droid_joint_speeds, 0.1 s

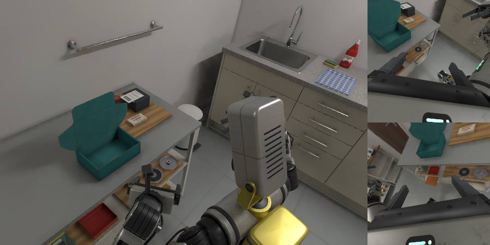R joints 57 57 0 132 -73 90 38, 336 -175 1040, 46 70 -54, 63 -69 -36, 110. L joints 29 74 49 139 -51 92 21, 234 229 1063, 58 -62 -53, -74 -68 -1, 110. Torso joints 230. Base. Camera -117 514 1676, 55 -55 -63, -62 -77 13

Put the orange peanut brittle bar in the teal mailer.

[0.02, 0.00, -0.02, 0.00, 0.00, 0.00, 0.01, 0.00, 0.00, -0.02, 0.01, 0.00, 0.00, 0.02, 0.00, 0.00, 0.000, 0.286, 0.001, 0.19]
